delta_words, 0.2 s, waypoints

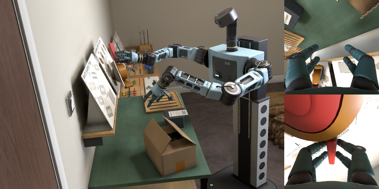R -215 514 1981, -93 -26 -25, 35 -48 -80, 16, tips 19 -14 130, 19 17 130, -19 16 130, -19 -16 130. L -24 695 1650, -50 77 40, -63 0 -78, 64, tips 19 40 131, 19 -40 131, -19 -40 131, -19 40 131. Base. Camera 1756, -4 37 93, 99 11 0

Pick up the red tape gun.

R up 2 away 1 tipnear 1 cw 1 close 15t500519491i500470484m500470483r500530483 L right 1 up 1 away 1 tipaway 0 close 1t500500500i500500500m500500500r500499500 B500500500
